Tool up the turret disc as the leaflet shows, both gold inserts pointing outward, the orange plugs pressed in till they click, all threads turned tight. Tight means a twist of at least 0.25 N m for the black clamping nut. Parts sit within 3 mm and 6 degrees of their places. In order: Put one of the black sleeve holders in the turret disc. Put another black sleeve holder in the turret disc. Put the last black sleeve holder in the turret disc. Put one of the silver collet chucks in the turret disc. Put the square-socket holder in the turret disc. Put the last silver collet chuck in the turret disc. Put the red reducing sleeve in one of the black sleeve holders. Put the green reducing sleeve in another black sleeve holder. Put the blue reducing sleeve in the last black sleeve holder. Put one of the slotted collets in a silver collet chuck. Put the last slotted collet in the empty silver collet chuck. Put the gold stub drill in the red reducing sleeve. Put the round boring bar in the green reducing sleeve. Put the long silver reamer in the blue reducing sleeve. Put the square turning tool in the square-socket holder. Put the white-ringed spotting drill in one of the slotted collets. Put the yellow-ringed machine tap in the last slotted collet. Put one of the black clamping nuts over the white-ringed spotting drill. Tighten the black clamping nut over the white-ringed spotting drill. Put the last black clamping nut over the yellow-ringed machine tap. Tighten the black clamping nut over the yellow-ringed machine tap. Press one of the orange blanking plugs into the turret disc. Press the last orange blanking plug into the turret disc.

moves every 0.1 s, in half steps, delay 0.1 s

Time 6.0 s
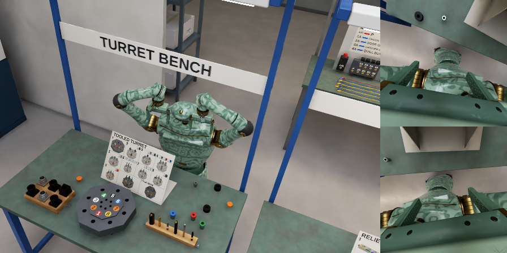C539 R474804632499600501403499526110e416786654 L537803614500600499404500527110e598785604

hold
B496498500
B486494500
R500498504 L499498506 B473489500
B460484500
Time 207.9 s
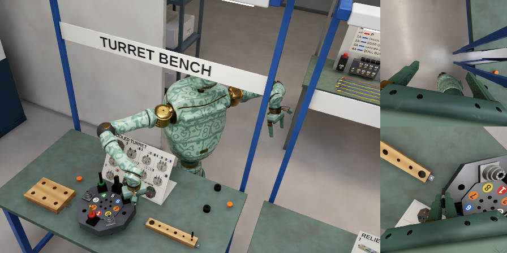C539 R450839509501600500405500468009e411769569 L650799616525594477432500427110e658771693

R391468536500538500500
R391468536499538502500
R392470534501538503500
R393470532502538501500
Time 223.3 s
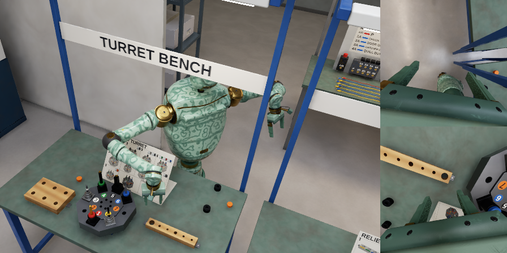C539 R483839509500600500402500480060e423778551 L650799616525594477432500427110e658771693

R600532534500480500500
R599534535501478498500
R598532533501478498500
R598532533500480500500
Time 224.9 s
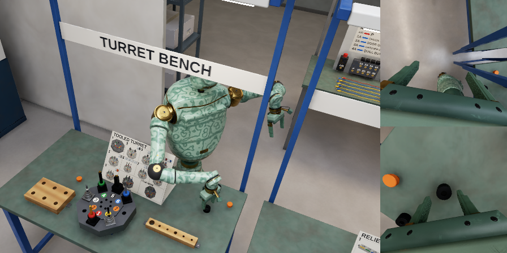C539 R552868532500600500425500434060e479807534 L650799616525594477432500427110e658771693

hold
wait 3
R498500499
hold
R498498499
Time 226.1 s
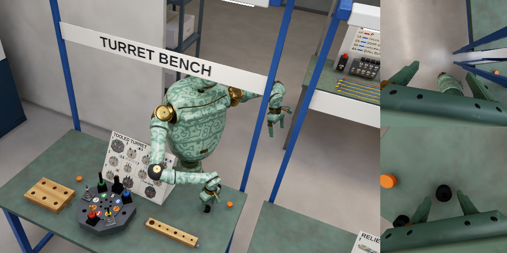C539 R551872532500600500425500434060e479809535 L650799616525594477432500427110e658771693

R499534502
R500518500
R499506502
hold
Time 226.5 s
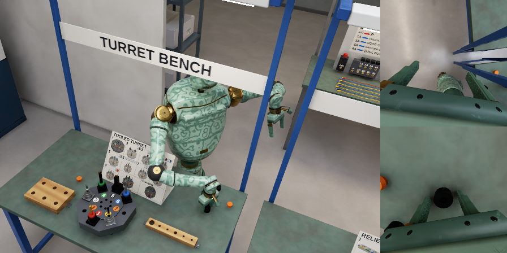C539 R551877533501600501425501433060e478811536 L650799616525594477432500427110e658771693

hold
R500500500500500500460
R500500500500500500460
R500500500500500500460
R500498500498500499490
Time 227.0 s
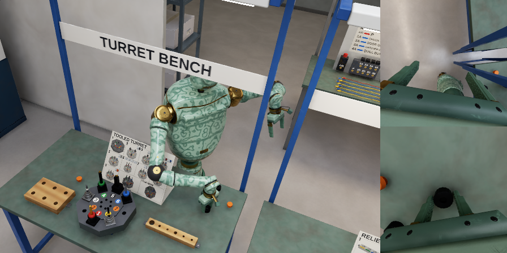C539 R551877533501600500425501433041e478811536 L650799616525594477432500427110e658771693

R500498500498500499490
R499498502500500500490
hold
hold
hold
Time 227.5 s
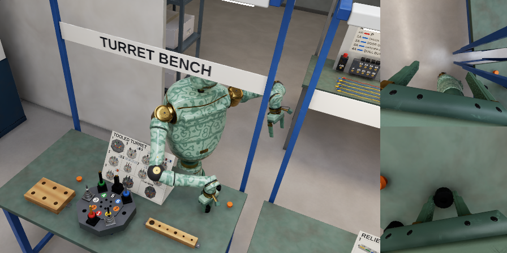C539 R551877533501600500425501433041e478811536 L650799616525594477432500427110e658771693

hold
hold
R502498501
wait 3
R489472499500492500500
R474448498500484500500
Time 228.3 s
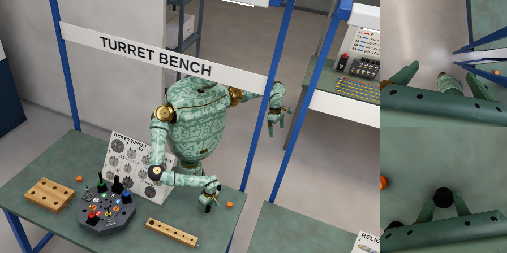C539 R551877533501600500426501433041e478810536 L650799616525594477432500427110e658771693

R447438493500474500500
R423440492502468501500
R405448487501464503500
R399454486501462503500
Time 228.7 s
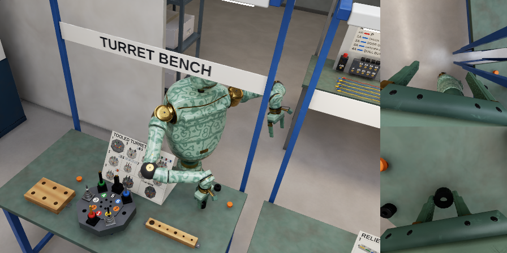C539 R539865531501600500440501420041e463802534 L650799616525594477432500427110e658771693

R397458485501462503500
R397458485502462501500
R396458482502462501500
R396460480501462503500
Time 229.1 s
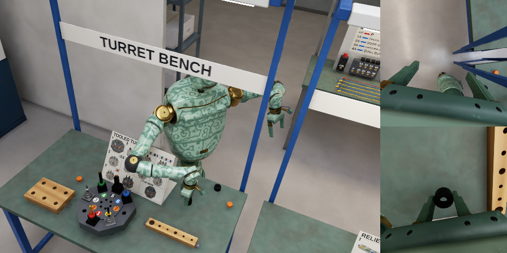C539 R518856528501600500464501407041e443794539 L650799616525594477432500427110e658771693

R397460476499462502500
R398460474499462502500
R398460472502462501500
R398462470502462501500
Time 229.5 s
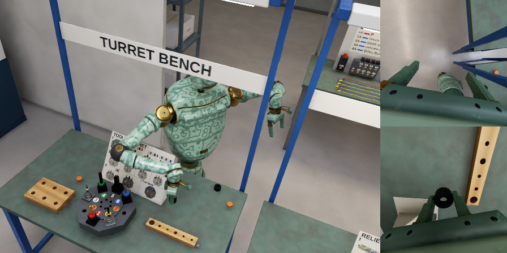C539 R497848523501600500491500400041e427783548 L650799616525594477432500427110e658771693

R399462468499462502500
R402462467499462502500
R402462467501462503500
R401462469501462503500
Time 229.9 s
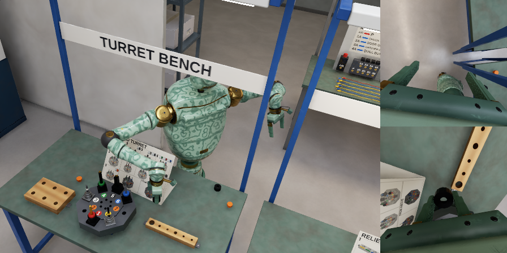C539 R476840517501600500519500402041e416773559 L650799616525594477432500427110e658771693

R398464474500462500500
R397466481500462500500
R396466487500462500500
R395468495499462502500
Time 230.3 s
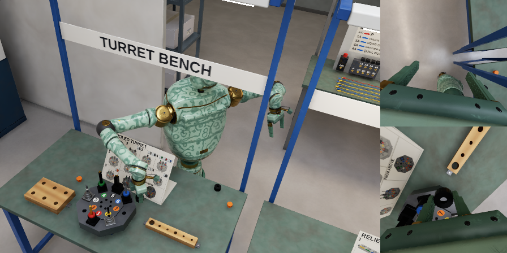C539 R455833511501600500545500411041e411765570 L650799616525594477432500427110e658771693

R394470504499462502500
R394470513502462501500
R394472522502462501500
R395476529502462501500e484488557
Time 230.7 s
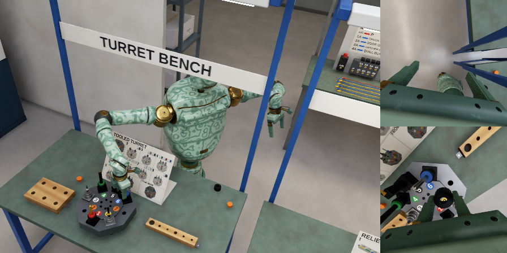C539 R433827512501600500567500426041e407759581 L650799616525594477432500427110e658771693

R397478534499462502500
R397480537500462500500
R400480541502462501500
R401482539502462501500
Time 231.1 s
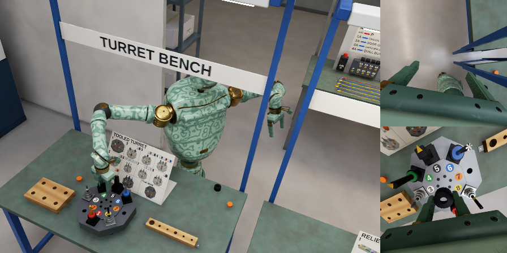C539 R412823519501600500585499447041e404758593 L650799616525594477432500427110e658771693

R406490537502464501500
R415502533500468500500
R443520522499476502500e494526520
R471532512499484502500
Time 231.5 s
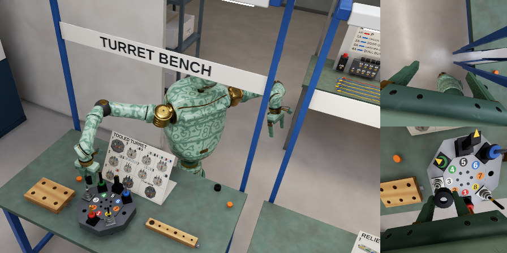C539 R393822527501600500595499469041e403761599 L650799616525594477432500427110e658771693

R491524504
R497508501
hold
hold
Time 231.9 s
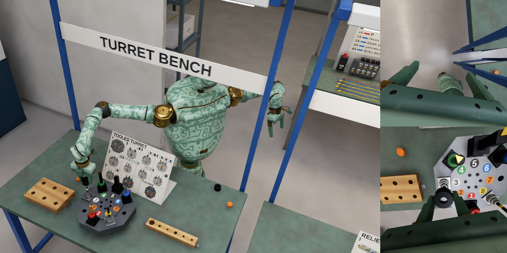C539 R391827528500600500597500474041e403763599 L650799616525594477432500427110e658771693

R500502496
R499508493498500499500
R501516494
R501524498498500499500
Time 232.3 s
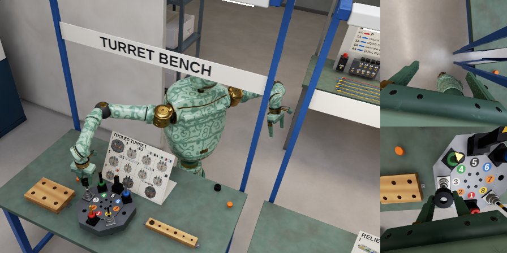C539 R391829526501600499597499474041e403764598 L650799616525594477432500427110e658771693

R500530500
R499532502
R499534502
R500534500
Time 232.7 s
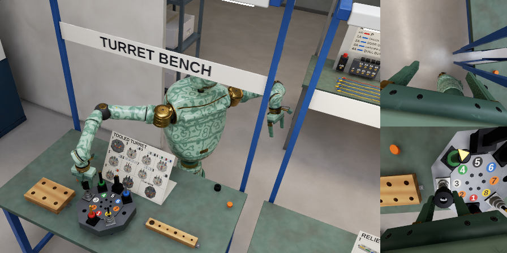C539 R391836526501600499596499474041e403766598 L650799616525594477432500427110e658771693

R500534500
R500534500
R502528501
R502522501
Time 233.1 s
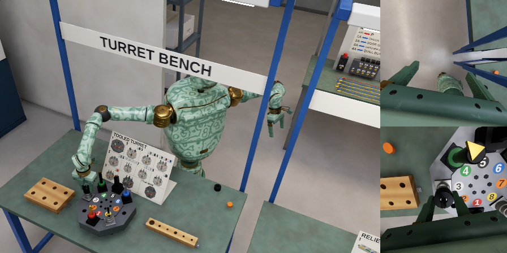C539 R391843526501600499596499474041e403768596 L650799616525594477432500427110e658771693

R499516502
R499512502
R500508500
R502506501
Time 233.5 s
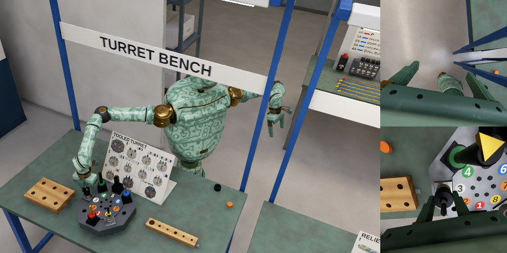C539 R391846526501600499596499474041e403768596 L650799616525594477432500427110e658771693

R502502501
hold
hold
R502502501500546500500
R502502501500592500500e501486489
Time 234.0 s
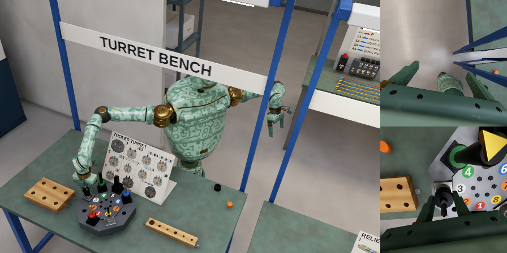C539 R391846526501600498593499463041e403768595 L650799616525594477432500427110e658771693

R502502501500612500500
R502502501500614500500
R502500501500616500500
R503500499500618500500e505480487
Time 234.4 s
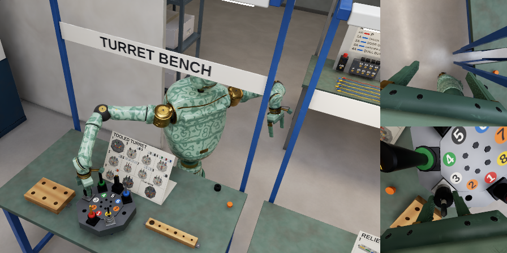C539 R391846526500600499536499407041e404763593 L650799616525594477432500427110e658771693

R503500499500616500500
R503500499498616499500
R503500499498618499500
R503500499500618500500e506480488
